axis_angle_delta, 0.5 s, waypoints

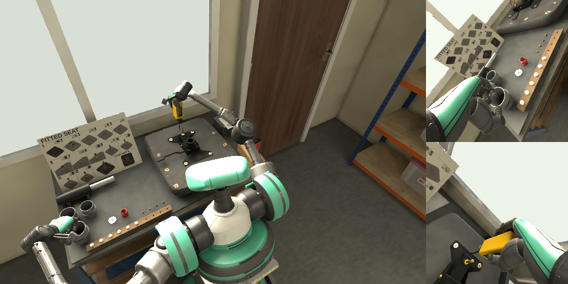R 747 -113 1048, 6 -12 -99, 99 10 5, 36, tips 15 20 124, 22 71 125, 4 71 125, -13 70 122, -28 86 110. L 390 521 906, 0 1 -100, -87 49 0, 10, tips 17 -29 106, 18 -65 107, 6 -43 74, -10 -40 66, -21 -39 59. Base. Camera -294 310 1914, 60 -38 -71, -52 -86 2

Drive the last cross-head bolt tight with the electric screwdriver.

right position: 0.5 -8.0 -2.2; rotation: -0.01 0.12 -0.99 16.3; gripper: 2.0; thumb: 0.0 4.1 -1.6; index: -0.1 -2.3 -0.7; middle: 0.1 -1.2 -0.4; ring: 0.1 -0.7 -0.1; little: 0.0 0.0 0.0
left position: 0.0 0.0 0.0; gripper: 1.0; thumb: 0.0 0.0 0.0; index: 0.0 0.0 0.0; middle: 0.0 0.0 -0.1; ring: 0.0 0.0 -0.1; little: -0.1 0.0 0.0
base: 0.0 0.0 0.0
